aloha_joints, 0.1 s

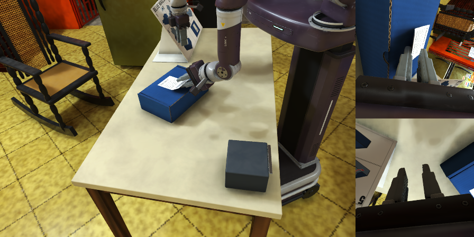R joints 19 21 39 106 1 15 -20, 360 -289 142, 0 0 -100, -1 100 0, 29. L joints -13 46 46 88 -46 -59 -90, 459 -45 102, 44 -74 -52, 27 -44 86, 15. Torso joints 775. Base. Camera 713 731 634, -20 -73 -66, -93 35 -11
[-0.228, 0.802, 0.803, 1.535, -0.804, -1.029, -1.569, 0.16, 0.325, 0.358, 0.674, 1.844, 0.010, 0.266, -0.346, 0.31, 0.775, 0.000, 0.000, 0.000]

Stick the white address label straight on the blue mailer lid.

[-0.243, 0.769, 0.787, 1.561, -0.798, -0.952, -1.552, 0.16, 0.324, 0.358, 0.674, 1.843, 0.010, 0.266, -0.346, 0.31, 0.775, 0.000, 0.000, 0.000]
